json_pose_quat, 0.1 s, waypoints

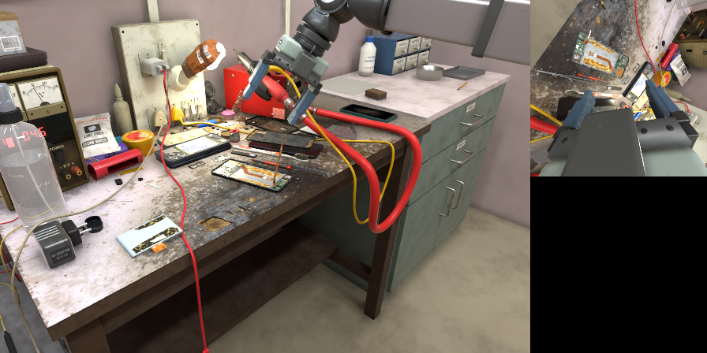R 460 713 135, -9 53 -85, -14 83 53, 93. Camera -235 701 357, 88 3 -48, 3 -100 -1
{"arm": {"position": [0.460, 0.713, 0.135], "rotation": [0.023, 0.081, -0.957, -0.276], "gripper": 0.093}}

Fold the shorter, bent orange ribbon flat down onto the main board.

{"done": true}
